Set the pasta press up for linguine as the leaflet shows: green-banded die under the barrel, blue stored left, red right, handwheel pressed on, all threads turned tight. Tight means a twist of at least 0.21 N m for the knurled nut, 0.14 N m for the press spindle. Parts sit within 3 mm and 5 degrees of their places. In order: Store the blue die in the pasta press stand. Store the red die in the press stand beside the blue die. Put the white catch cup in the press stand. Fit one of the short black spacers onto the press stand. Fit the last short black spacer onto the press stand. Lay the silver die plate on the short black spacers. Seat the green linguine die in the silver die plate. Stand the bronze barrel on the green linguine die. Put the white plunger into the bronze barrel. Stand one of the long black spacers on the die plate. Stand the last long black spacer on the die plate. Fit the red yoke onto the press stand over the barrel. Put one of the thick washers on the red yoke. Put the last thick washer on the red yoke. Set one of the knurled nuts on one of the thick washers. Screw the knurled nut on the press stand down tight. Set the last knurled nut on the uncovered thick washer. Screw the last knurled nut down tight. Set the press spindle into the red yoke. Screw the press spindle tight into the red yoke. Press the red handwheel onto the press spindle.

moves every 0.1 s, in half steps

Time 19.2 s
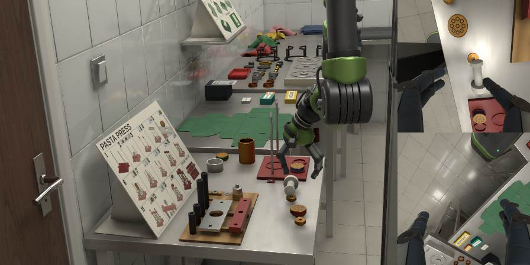C519 R634605795500600500414500450126t500425646i512574647m488574647e605590711 L560666631503600498412504548070t500544645i512457646m488457646e570587544

L469544362504510505500
L475540377504516505500
L480528407502518506500
L487518437501514504500
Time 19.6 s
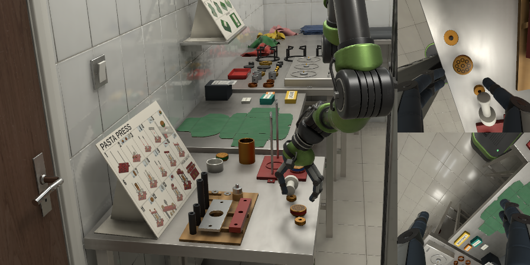C519 R634605794500600500414500450126t500425646i512574647m488574647e605590711 L556672612500600500416500555070t500544645i512457646m488457646e575578526

L492510467501510502500
L496504484
hold
hold
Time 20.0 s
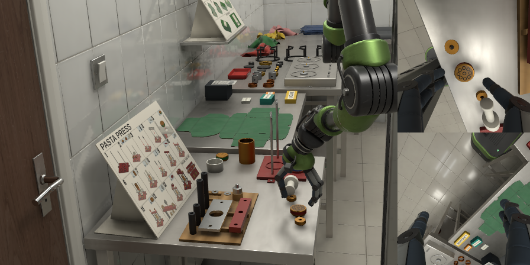C519 R634605795500600500414500450126t500425646i512574647m488574647e605590711 L555673609500600500418500558070t500544645i512457646m488457646e578576524

hold
hold
hold
L500502500
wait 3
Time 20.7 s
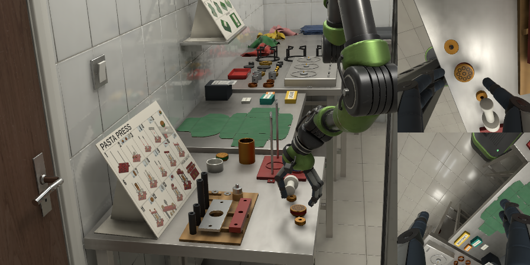C519 R634605795500600500414500450126t500425646i512574647m488574647e605590711 L555673609500600500418500558070t500544645i512457646m488457646e578576524

L497508499t500495500i500504500m500504500
L497516499i500505500m500505500
L496528501500498500500t500495500i500505500m500505500
L498536501t500495500i500505500m500505500
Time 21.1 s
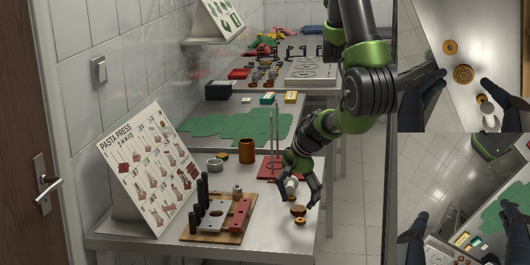C519 R634605794500600500414500450126t500425646i512574647m488574647e605590711 L555677609500600500418500557061t500539645i512462646m488461646e579577525

L498536501t500495500i500505500m500505500
L500528500t500495500i500505500m500505500
L499518498t500495500i500505500m500505500
L500508500t500495500i500505500m500505500
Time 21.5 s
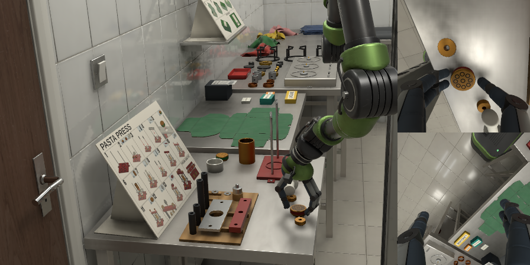C519 R634605795500600500414500450126t500425646i512574647m488574647e605590711 L554681609500600500418500557049t500533645i512467647m488467647e579579527

Lt500496500i500505500m500505500
Lt500496500i500505500m500505500
Lt500496500i500505500m500505500
Lt500496500i500505500m500505500
Lt500500501i500501500m500501500
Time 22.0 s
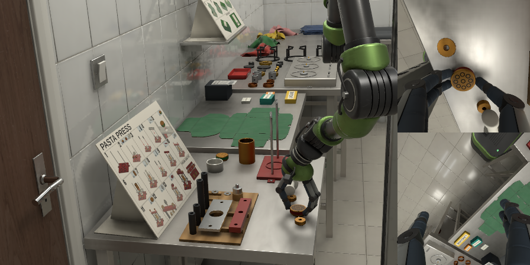C519 R634605795500600500414500450126t500425646i512574647m488574647e605590711 L555681609500600500418500557040t500529645i512472647m488472647e579579528

Lt500492498i500506498m500506498
L499492498t500484495i500512497m500512497
L499480498t500478492i500516495m500516495
L502462510500502500500
L504446528499506498500i500517495m500517495
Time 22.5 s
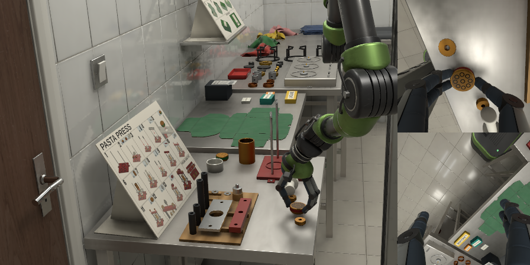C519 R634605795500600500414500450126t500425646i512574647m488574647e605590711 L554679610500600500418500557037t500527644i512473646m488473646e579578527

L507428553499510498500i500518495
L509412580499514496500
L512406605497518497500
L517408620497520497500
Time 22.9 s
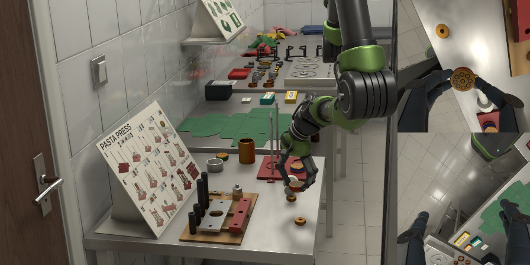C519 R634605794500600500414500450126t500425646i512574647m488574647e605590711 L556665622501600499422502563037t500527644i512473646m488473646e577581530

L524426628500518500500
L530448630503516501500
L535474634503512503500
L538498640503508503500
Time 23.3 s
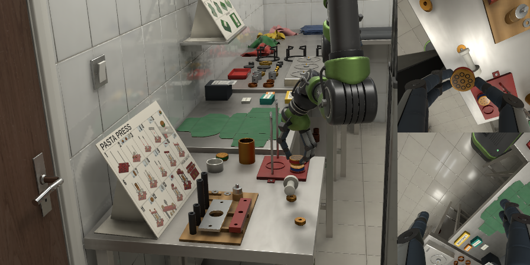C519 R634605795500600500414500450126t500425646i512574647m488574647e605590711 L560656644501600499429501570037t500527644i512473646m488473646e572588546

L540520645504504505500
L537534649
L532546648503498501500
L527554646502496499500
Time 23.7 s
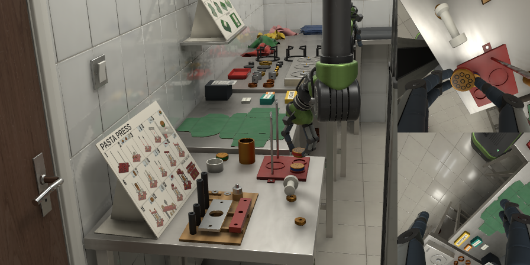C519 R634605795500600500414500450126t500425646i512574647m488574647e605590711 L566661669498600500430499571037t500527644i512473646m488473646e571594571

L523560636
L520562623
L516554599499500498500
L511542569
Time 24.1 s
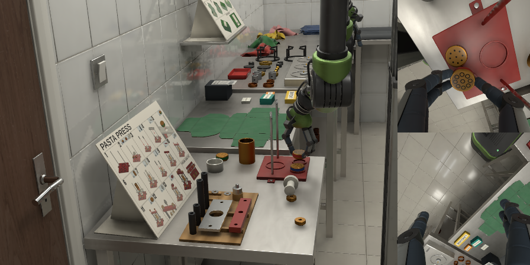C519 R634605795500600500414500450126t500425646i512574647m488574647e605590711 L570672691499600500429499570037t500527644i512473646m488473646e574592596

L505526541
hold
hold
hold
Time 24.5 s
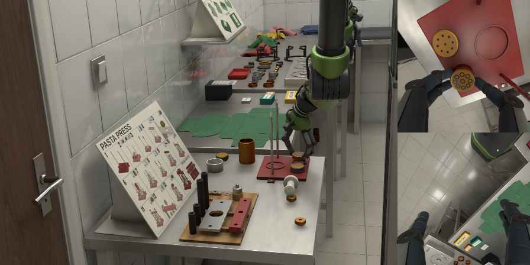C519 R634605795500600500414500450126t500425646i512574647m488574647e605590711 L570675696499600499429500570037t500527644i512473646m488473646e575590603

hold
hold
L502500499
L504502499
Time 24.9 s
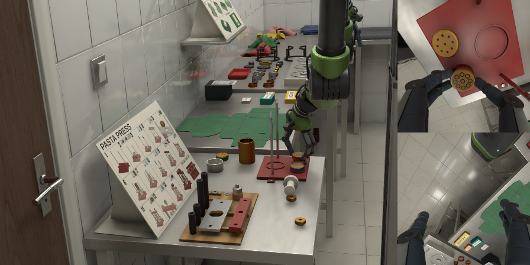C519 R634605795500600500414500450126t500425646i512574647m488574647e605590711 L570675696500600500429500570037t500527644i512473646m488473646e575590603

L504508499
L503510497
L501514497
L499512498
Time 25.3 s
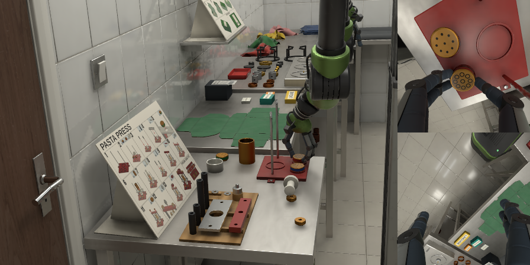C519 R634605795500600500414500450126t500425646i512574647m488574647e605590711 L571678696500600500429500570037t500527644i512473646m488473646e575590604

L499508498
hold
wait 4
L501500497
hold
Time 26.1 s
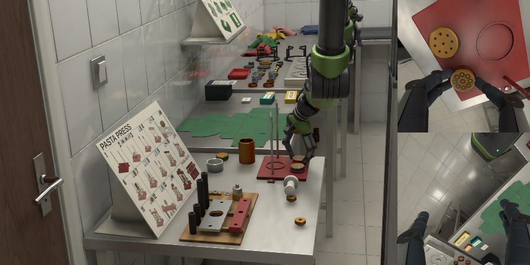C519 R634605795500600500414500450126t500425646i512574647m488574647e605590711 L570678696500600500429500570037t500527644i512473646m488473646e575590604

hold
Lt500490498i500509498m500509498
L501500497t500499500i500501500m500500501
Lt500501500i500498500m500498500
Lt500502500i500497500m500497500
Lt500503500i500496500m500496500
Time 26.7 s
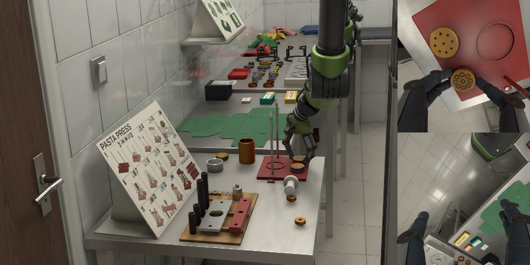C519 R634605795500600500414500450126t500425646i512574647m488574647e605590711 L570678696500600500429500570042t500529645i512470646m488470647e575590605

L501500497t500508500i500492500m500492500
Lt500517500i500484500m500485500
Lt500518500i500483500m500483500
hold
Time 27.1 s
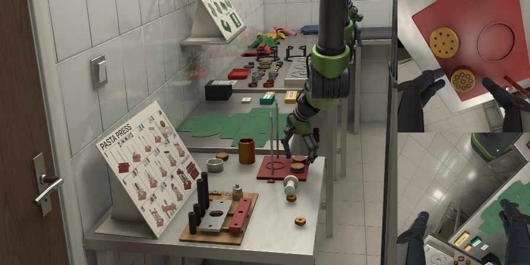C519 R634605795500600500414500450126t500425646i512574647m488574647e605590711 L571679696500600500429500570073t500546645i512455647m488456647e575590604

hold
hold
hold
L501492497t500501501
L501478497
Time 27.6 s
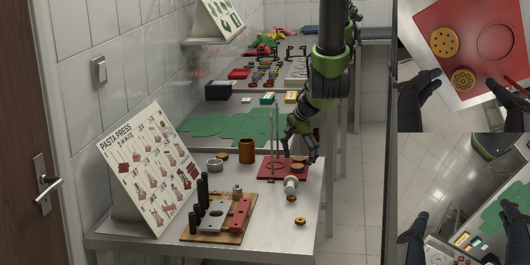C519 R634605795500600500414500450126t500425646i512574647m488574647e605590711 L571678696500600500429500570081t500550645i512452647m488451647e575590604

L501458497
L499438496502502499500
L490418478506506504500
L472400449513512512500
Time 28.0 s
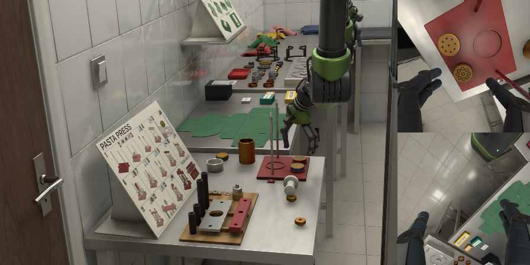C519 R634605795500600500414500450126t500425646i512574647m488574647e605590711 L570667695498600502430498572082t500550646i512452647m488451647e574591599

L458390422520516518500
L448388406523518521500
L438396408522518519500
L429410420518516515500
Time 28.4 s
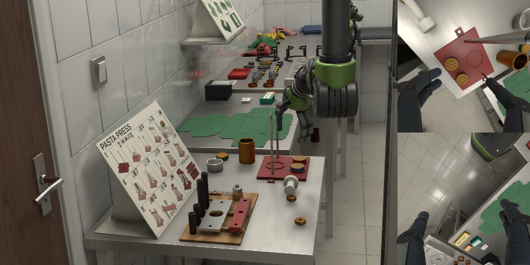C519 R634605794500600500414500450126t500425646i512574647m488574647e605590711 L560649681489598515439481577082t500550646i512452647m488451647e572594575

L419428438510512509500
L414450458503508503500
L402472479494504496500
L388492497486500490500
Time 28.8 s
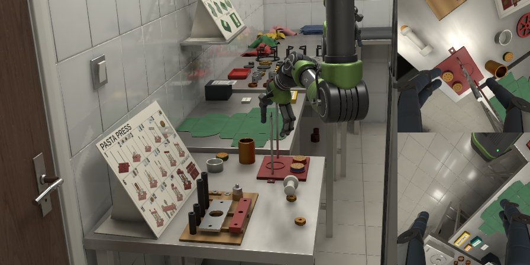C519 R634605795500600500414500450126t500425646i512574647m488574647e605590711 L545641674489598516443480580082t500550646i512452647m488451647e574593565

L379512513480494486500
L378532529477490485500
L383552542479488484500
L389570557482486485500
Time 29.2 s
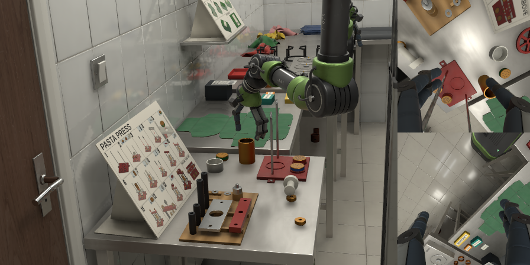C519 R634605795500600500414500450126t500425646i512574647m488574647e605590711 L525648679498600503437496578082t500550646i512452647m488451647e571594581

L394582565485484489500
L399588572491484493500
L405584572497486499500
L412576567501490504500
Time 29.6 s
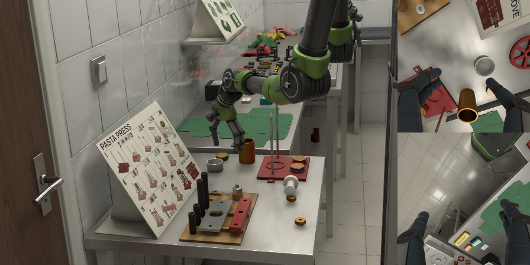C519 R633605795500600500414500450126t500425646i512574647m488574647e605590711 L508662692503600497431504572082t500550646i512452647m488451647e559590603

L429560556504494505500
L449542541506496504500
L471524524506498504500
L485510512
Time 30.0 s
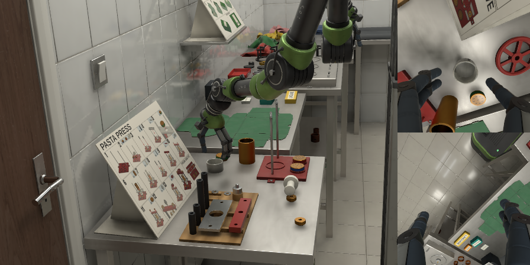C519 R633605795500600500414500450126t500425646i512574647m488574647e605590711 L499670699501600500429501571082t500550646i512452647m488451647e551584615

hold
hold
hold
hold
L503510497t500496500i500505500m500505500
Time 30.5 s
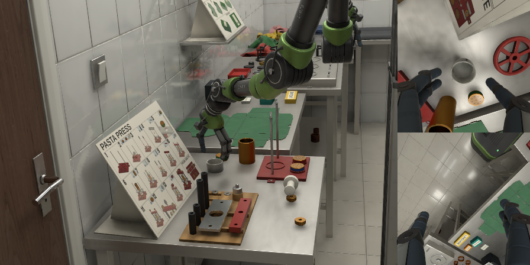C519 R634605795500600500414500450126t500425646i512574647m488574647e605590711 L498670699500600500429500570082t500550646i512452647m488451647e551583616

L503522497
L503534497i500505500
L502542499t500496500i500505500m500505500
L502540499t500496500i500505500m500505500
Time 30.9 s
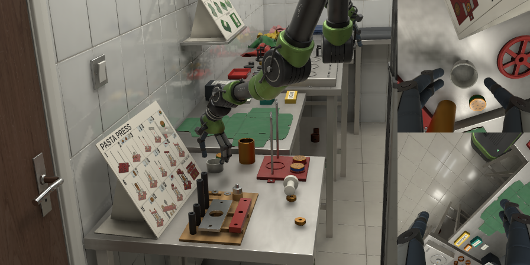C519 R634605795500600500414500450126t500425646i512574647m488574647e605590711 L499675699500600500429500570073t500546646i512457646m488456647e549582618

L502534499t500496500i500505500m500505500
L501520497t500496500i500505500m500505500
L501510497t500495500i500505500m500505500
Lt500495500i500505500m500505500
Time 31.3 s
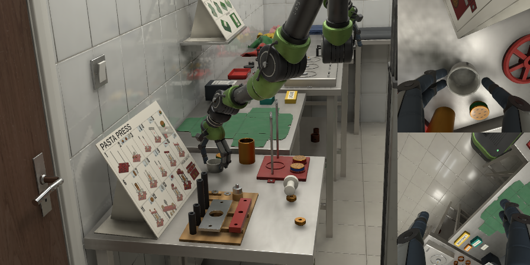C519 R634605795500600500414500450126t500425646i512574647m488574647e605590711 L499680699500600500429500571062t500541646i512462647m488462647e548579622

Lt500495500i500505500m500505500
Lt500495500i500505500m500505500
Lt500495500i500505500m500505500
Lt500499500i500501500m500505500
Lt500498500i500501500m500501500
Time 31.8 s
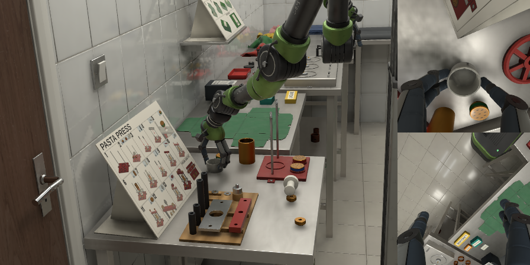C519 R634605795500600500414500450126t500425646i512574647m488574647e605590711 L499680699500600500429500571053t500537646i512467647m488468647e547579622

Lt500494498i500504499m500503499
Lt500490498i500506499m500505499
L501496497t500490498i500507499m500507499
Li500508499m500508499
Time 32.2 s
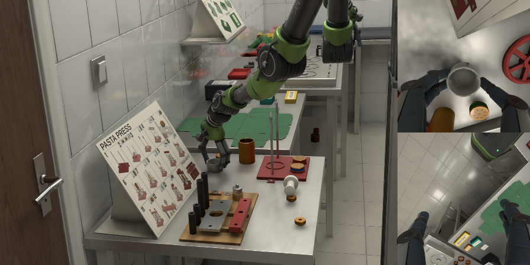C519 R634605795500600500414500450126t500425646i512574647m488574647e605590711 L499680699500600500429500571051t500535645i512467647m488467647e547579622

hold
hold
L503484497
L505470496
L518454496501496502500
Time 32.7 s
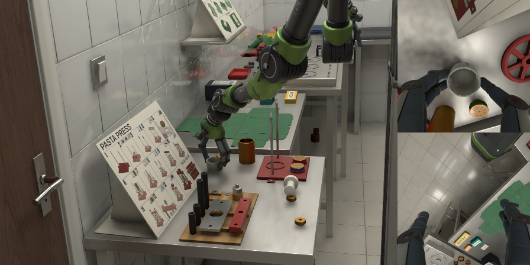C519 R634605795500600500414500450126t500425646i512574647m488574647e605590711 L499678699500600500429500570051t500535645i512467647m488468647e549581620

L536442493501490502500
L567428492501482502500
L594416488501476504500
L615410487501470504500
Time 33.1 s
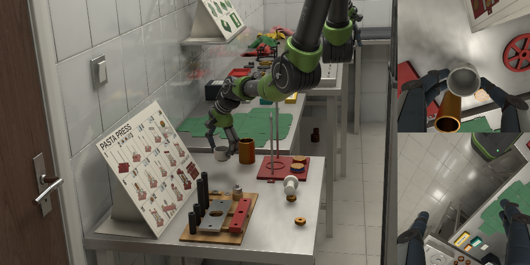C519 R634605795500600500414500450126t500425646i512574647m488574647e605590711 L508667698499600501423498564051t500535645i512467647m488468647e557587611

L625410485503468503500
L625412487503468503500
L621418487501470504500
L605430490501474504500
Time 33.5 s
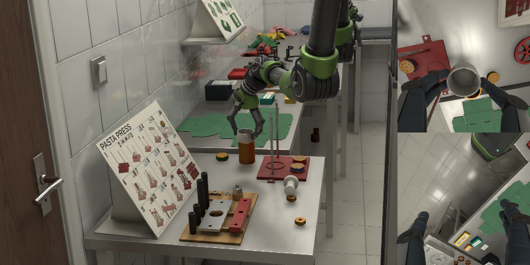C519 R634605795500600500414500450126t500425646i512574647m488574647e605590711 L529652696496600502413495549051t500535645i512467647m488468647e566590602

L587448493501478502500
L573474494501466502500
L564496495501450502500
L557518493501436504500
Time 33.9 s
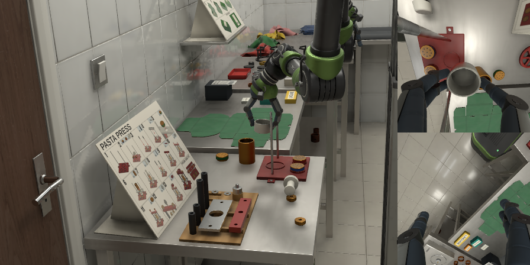C519 R634605795500600500414500450126t500425646i512574647m488574647e605590711 L542646695494600502405493531051t500535645i512467647m488468647e570591603

L550536492500430504500
L539564490500432500500
L527590488500438494500
L514608486500450489500
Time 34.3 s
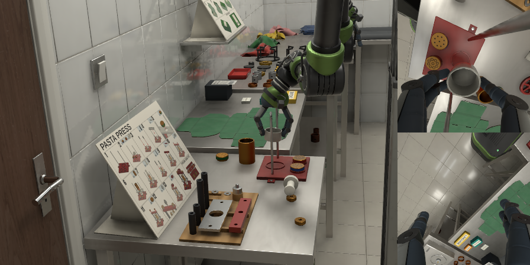C519 R634605795500600500414500450126t500425646i512574647m488574647e605590711 L549656694493600500401493492051t500535645i512467647m488468647e572588610

L504608488501462487500
L498588488502476489500
L497562493503486490500
L498532494
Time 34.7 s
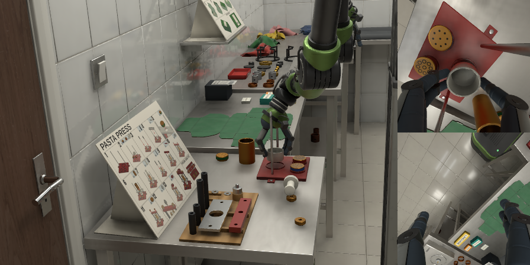C519 R634605795500600500414500450126t500425646i512574647m488574647e605590711 L550672693500600500403500475051t500535645i512467647m488468647e570586616

L499514496
hold
hold
hold
L502502499498500501500
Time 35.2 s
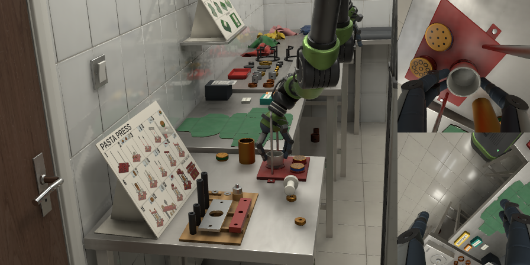C519 R634605795500600500414500450126t500425646i512574647m488574647e605590711 L549674693501600500404501474051t500535645i512467647m488468647e570585617

L503506501
L503508501
L502510499
L501512497
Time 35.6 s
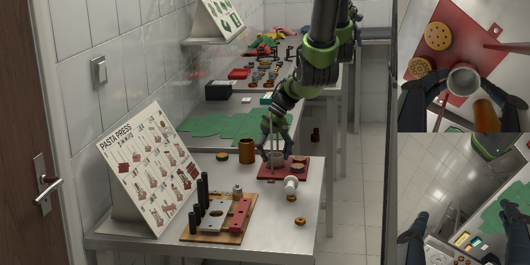C519 R634605795500600500414500450126t500425646i512574647m488574647e605590711 L550675693501600499404501474051t500535645i512467647m488468647e570585619

L501512497
hold
hold
hold
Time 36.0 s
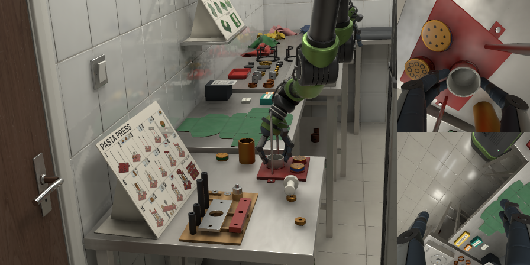C519 R634605795500600500414500450126t500425646i512574647m488574647e605590711 L550677693501600499404501474051t500535645i512467647m488468647e570584620

Lt500494499i500506499m500506499
Lt500498500i500502500m500502500
Lt500501500i500499500m500499500
Lt500502500i500498500m500498500
Lt500503500i500496500m500496500
Lt500504500i500495500m500495500
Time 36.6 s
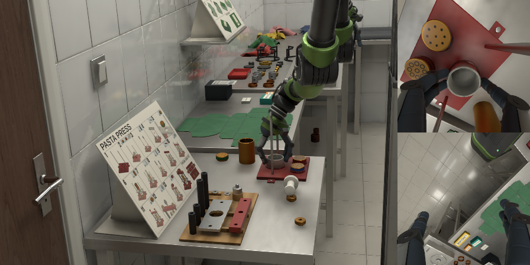C519 R634605795500600500414500450126t500425646i512574647m488574647e605590711 L550677693501600499404501474055t500538645i512465647m488466647e570584620

Lt500505500i500494500m500494500
Lt500503500i500496500
hold
hold
L501498497
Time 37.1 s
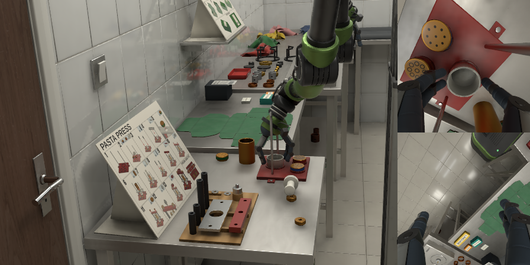C519 R634605795500600500414500450126t500425646i512574647m488574647e605590711 L550677693501600499404501474064t500542645i512460647m488460647e570584620

L501486497
L501470497
L501444497
L500422496
